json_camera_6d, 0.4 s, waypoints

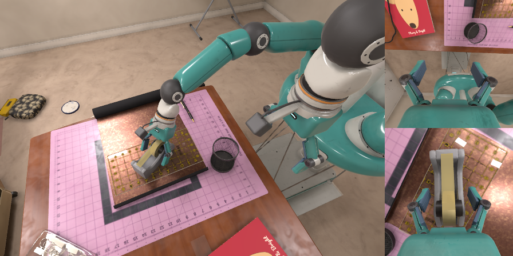R -129 93 673, -31 84 44, -81 -48 34, 82. L 175 35 395, 0 58 82, -36 -76 54, 96. Camera 1383, 0 -58 -81
{"right": {"position": [-0.129, 0.093, 0.673], "rotation": [-0.500, 0.251, -0.829, -0.807, -0.482, 0.341], "gripper": 0.082}, "left": {"position": [0.175, 0.035, 0.395], "rotation": [-0.933, 0.293, -0.211, -0.361, -0.761, 0.539], "gripper": 0.096}}

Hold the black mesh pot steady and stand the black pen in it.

{"right": {"position": [-0.127, 0.082, 0.662], "rotation": [-0.501, 0.251, -0.828, -0.807, -0.481, 0.342], "gripper": 0.082}, "left": {"position": [0.173, 0.040, 0.403], "rotation": [-0.915, 0.353, -0.195, -0.402, -0.763, 0.506], "gripper": 0.096}}
